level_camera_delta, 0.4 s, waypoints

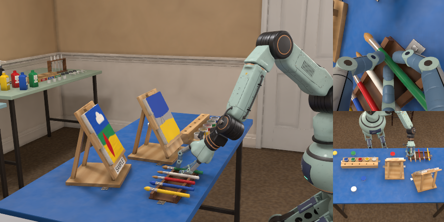R 50 578 1368, -66 71 26, 66 71 -25, 15, tips 0 -15 147, 13 8 146, -13 8 147. Base. Camera 608, 0 25 97, 100 1 0

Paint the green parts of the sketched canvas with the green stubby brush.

R500493500500500500485t500503499i496498498m504498498 B500500500
